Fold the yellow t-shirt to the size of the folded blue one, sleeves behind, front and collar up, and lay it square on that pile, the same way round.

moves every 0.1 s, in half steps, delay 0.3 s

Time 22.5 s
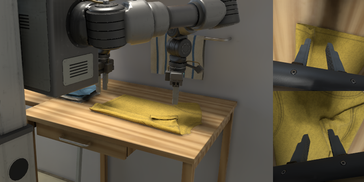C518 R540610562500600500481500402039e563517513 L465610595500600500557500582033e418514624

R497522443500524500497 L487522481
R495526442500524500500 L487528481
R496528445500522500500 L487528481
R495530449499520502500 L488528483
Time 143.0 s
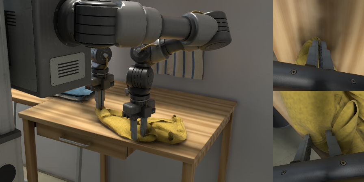C518 R504627519500600501576499565031e556532504 L465619568500600500572500570005e431524611

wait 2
R501506498499502502495
R501504498
R501504498497500500490
hold
R500504497
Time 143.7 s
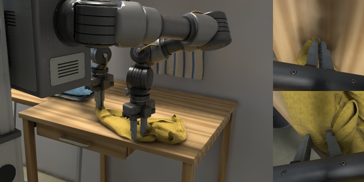C518 R504627519500600501576499565031e556532504 L465619568500600500572500570005e431524611

hold
hold
R498504499499500502500
R498502499
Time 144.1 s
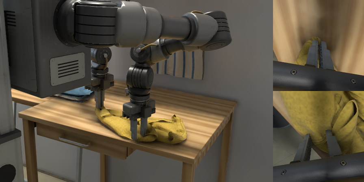C518 R504627519500600500576499565031e556532504 L465619568500600500572500570005e431524611

hold
hold
hold
hold
hold
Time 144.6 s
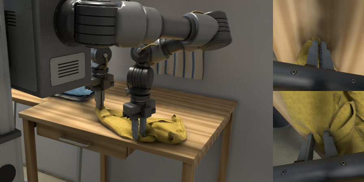C518 R504627519500600500576500565021e556532504 L465619568500600500572500570005e431524611

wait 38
R498504499500500500493
hold
hold
hold
R498502499499500502495
hold
R498502499
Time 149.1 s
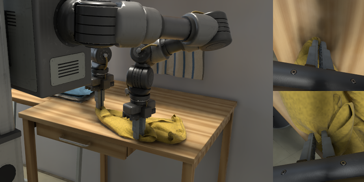C518 R504627519500600501576499565014e556532504 L465619568500600500572500570005e431524611

hold
R498502499500500500497
hold
R498504499500500500503
hold
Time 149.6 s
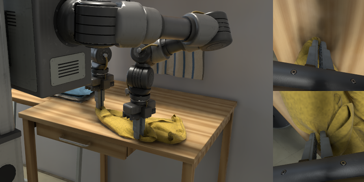C518 R504627519500600500576500565010e556532504 L465619568500600500572500570005e431524611

R498502499499500502495
hold
hold
hold
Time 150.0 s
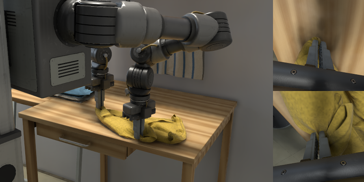C518 R504627519500600501576499565006e556532504 L465619568500600500572500570005e431524611

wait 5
R496492502498502499500 L499492504500504500500
R495482503498506499500 L497484507500506500500
R492476506500508500500 L497478510501508498500
R491472508500508500500 L497478510501510498500
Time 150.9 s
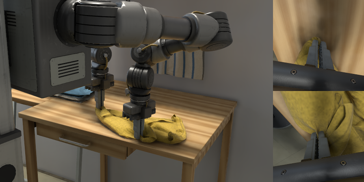C518 R504627519500600500577500564003e557532504 L465619568500600500572500570005e431524611

R491470508500508500500 L498476512500510500500
R490470510500510500500 L497476513499510502500
R488470511500510500500 L499476517502512501500
R487470510500510500500e486466520 L499476517500514500500
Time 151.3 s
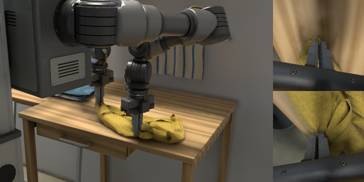C518 R502622520500600500580500560003e555528506 L465614570501600500576500565005e429521612

R483468512499514502500 L500476518501516498500
R480468512497518503500 L504476521501520496500
R479468514496520505500 L505476525501522493500
R479470516496522505500 L504476529501524493500
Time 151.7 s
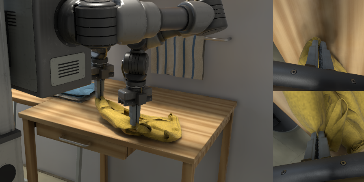C518 R500616522500600500584500554003e553522510 L465609573500600500582500558005e427516613

R476470517496524505500 L506476533501524493500
R475470518496524505500 L509476533501526493500
R471468520496524505500 L512476536502526491500
R471470520496524505500 L512478536502526491500
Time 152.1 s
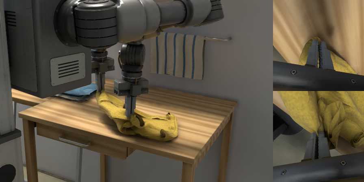C518 R495609525497600498591504540003e551515513 L466604579505600500590496543005e422512616

R470470522497524503500 L515478535502526491500
R468472520496524505500 L516478534502526491500e475480508
R468472520496524505500 L519478531505526491500
R470474522496526505500 L519478528506524489500
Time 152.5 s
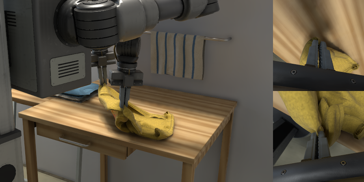C518 R489603529493600496597508524003e547510516 L468599586511599500596490525005e416509619

R470474522496526505500 L521478525506524489500
R467474522496526505500 L522480523506524487500
R467476522499524504500e481480513 L524482522506522487500
R467478522497524503500 L523482519506520487500
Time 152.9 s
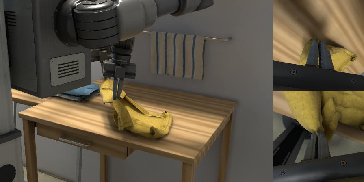C518 R482597534489599495599511505003e544506519 L472595593518598500598482507005e411505621

R468478523497522503500 L526482516507520488500
R470480522497522503500 L526482516507520488500
R471482520497522503500 L527482514507520488500
R471482520497520503500 L526484513506518489500
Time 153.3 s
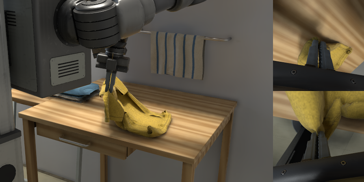C518 R475592539486599495598513488003e540502522 L477591597527596501596473490005e407504622

R472484519497518503500 L524486512503516490500
R473484517499518504500 L524488509503516490500
R475486515499516504500 L522490508505514491500
R479488514497514503500 L521490506505512491500
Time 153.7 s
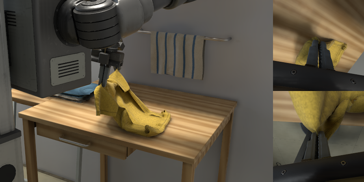C518 R469588543483599496595515473003e536500525 L483587600534594501591467475005e406503623

R488494508 L512492504504508495500
R495498503
L500500500500500500500
hold
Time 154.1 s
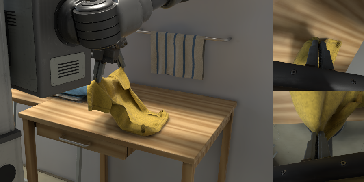C518 R464585546481598496591517462003e533499527 L487585602540591500586462466005e404504623

hold
hold
hold
hold
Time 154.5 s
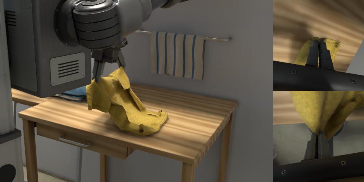C518 R464585546481598496591517462003e532499528 L487585602540591500586462465005e404504623

hold
hold
hold
hold
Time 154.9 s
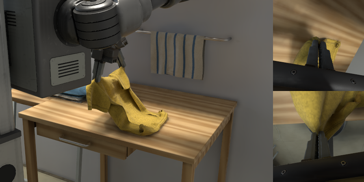C518 R464585546481598496591517462003e532499528 L487585602540591500586462465005e404504623

hold
hold
hold
hold
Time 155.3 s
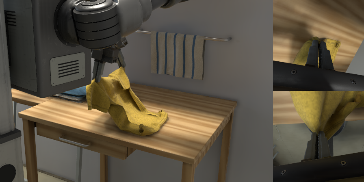C518 R464585546481598496591517462003e532499528 L487585602540592500586462465005e404504623

R491504505500504500500 L496506502500502500500
R484512510502506501500 L491512505500506503500
R476516514504506501500 L485516509500506503500
R475518515504506501500 L484518510500506503500
R472520516503508503500 L482520509500508503500
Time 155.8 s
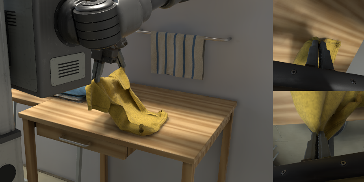C518 R463586547480598497591517461003e532500528 L487586602540592499585462464005e404504623

R472522516503508503500 L482522509502508504500
R470524517504508501500 L481524510502508504500
R469524519504508501500 L481526510501508506500e492506504
R468526518503510503500e474520520 L480526512499510504500e493506502
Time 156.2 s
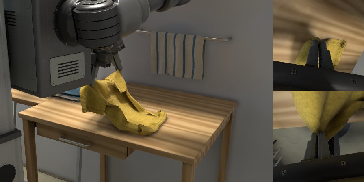C518 R457590550479598500588519457003e528503532 L483590604538593497584464460005e402506624

R468528518503508503500 L480526512499510504500
R470528517505508504500 L480528512500508503500
R469528516505506504500 L481530510499506504500
R470528517506506502500 L483528512499506504500
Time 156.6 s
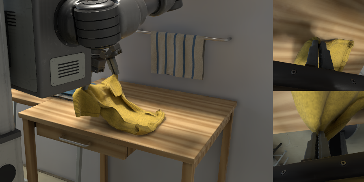C518 R451595554478598504585521452003e523508536 L479595607534594495583467454005e400508625

R472528516504506501500 L483526512499506504500
R475526515503508503500 L481526510499506504500
R474526513503506503500 L482526509499506504500
R477524512504506501500 L485526509499506504500
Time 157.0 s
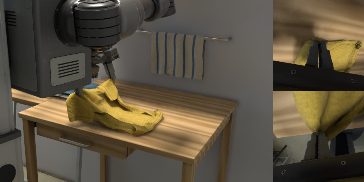C518 R445602558477597508583524450003e518514540 L475602609531595493581470450005e398511626

R478522511503504503500 L487524507500506503500
R481520510503504503500 L487520507500504503500
R485516509503504503500 L489516507499504502500
R492510504 L495510503
